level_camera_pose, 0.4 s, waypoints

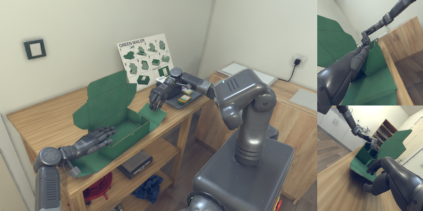R 46 633 899, -29 88 -37, -54 -47 -70, 34, tips 15 22 125, 24 70 126, 6 72 125, -10 40 66, -21 39 60. L -169 661 595, 40 83 39, -45 55 -70, 28, tips 52 -105 75, 26 -143 97, 5 -153 103, -17 -145 97, -40 -123 85. Base. Camera 1531, 5 56 82, 100 -9 0
R511658475471588463446453430034t500500500i500500500m500500500r500500500l500500500 L458665399540583539455555430028t500500500i500500500m500500500r500500500l500500500 B500500500

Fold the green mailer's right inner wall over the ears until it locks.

R511660474471588463446453430018t500508500i500489500m500492500 L458668398541584537455553428030t500501500r500501500l500504503
